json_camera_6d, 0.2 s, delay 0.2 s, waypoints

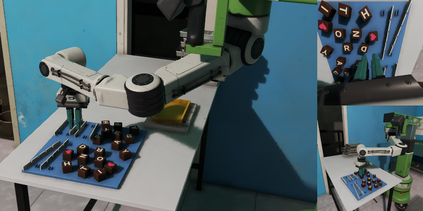R -276 62 1404, -3 90 44, -100 -5 3, 13. Base. Camera 811, 4 -89 -45
{"arm": {"position": [-0.276, 0.062, 1.404], "rotation": [-0.044, 0.443, -0.895, -0.999, -0.046, 0.026], "gripper": 0.013}, "base": [0.000, 0.000, 0.000]}

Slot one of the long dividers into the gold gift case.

{"arm": {"position": [-0.344, 0.128, 1.406], "rotation": [-0.308, 0.411, -0.858, -0.951, -0.169, 0.261], "gripper": 0.013}, "base": [0.000, 0.000, 0.000]}
